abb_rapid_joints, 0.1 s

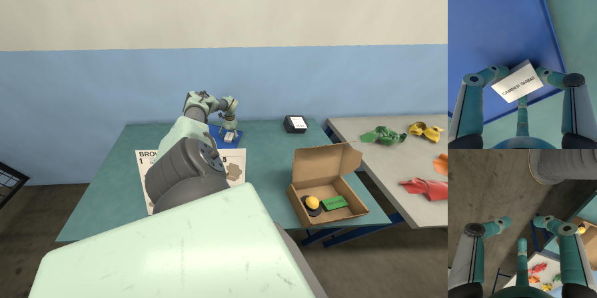R joints 121 64 -95 130 -107 122 135, 337 -290 390, 0 0 -100, 34 94 0, 44, tips 0 -30 147, 26 15 147, -26 15 147. L joints 37 74 -64 47 -103 68 1, 339 731 22, 5 7 -100, 64 76 8, 52, tips 0 33 146, 30 -17 146, -31 -17 146. Torso joints 454. Base. Head 69 48. Camera 52 76 688, 23 62 -74, 94 -35 0
T_ROB_R: MoveAbsJ [120.9,64.1,-95.2,129.8,-107.3,122.2,134.8], vmax, fine, tool0;
T_ROB_R: g_MoveTo 44.3;
T_ROB_R: Set_thumb [0.0,-30.3,147.1];
T_ROB_R: Set_index [26.0,15.1,146.8];
T_ROB_R: Set_middle [-26.1,15.1,146.6];
T_ROB_L: MoveAbsJ [37.4,73.6,-64.4,47.2,-102.6,67.9,0.7], vmax, fine, tool0;
T_ROB_L: g_MoveTo 52.2;
T_ROB_L: Set_thumb [0.0,33.3,145.9];
T_ROB_L: Set_index [29.8,-16.9,146.1];
T_ROB_L: Set_middle [-30.5,-16.7,146.0];
Set_torso [454.1];
Set_base [0.0,0.0,0.0];
Set_head [69.3,48.0];

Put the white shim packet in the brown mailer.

T_ROB_R: g_MoveTo 44.7;
T_ROB_R: Set_thumb [0.0,-31.1,146.9];
T_ROB_R: Set_index [26.1,14.8,147.1];
T_ROB_R: Set_middle [-26.2,14.8,146.8];
T_ROB_L: MoveAbsJ [37.6,74.1,-64.4,47.8,-102.8,68.2,0.8], vmax, fine, tool0;
T_ROB_L: g_MoveTo 37.2;
T_ROB_L: Set_thumb [0.0,16.8,140.8];
T_ROB_L: Set_index [7.9,-4.1,136.8];
T_ROB_L: Set_middle [-8.4,-4.5,137.4];
Set_base [-0.2,0.0,0.0];
